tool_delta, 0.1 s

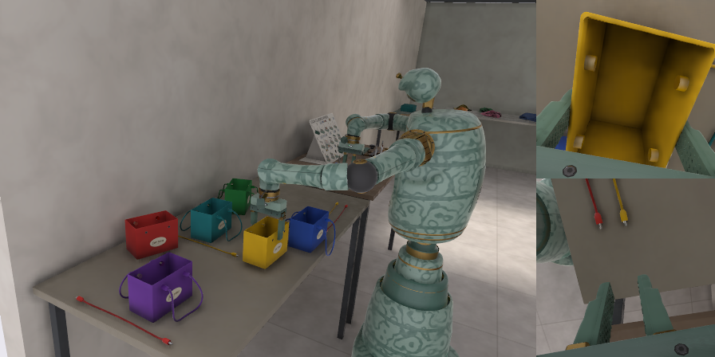R 407 527 1821, -7 99 -14, -90 0 44, 26. L 32 589 1219, 1 100 0, -86 1 51, 89. Base. Camera 688, 2 31 95, 100 -6 0

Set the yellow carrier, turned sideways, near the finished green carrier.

R500500500 L495501461500500502498 B500500500
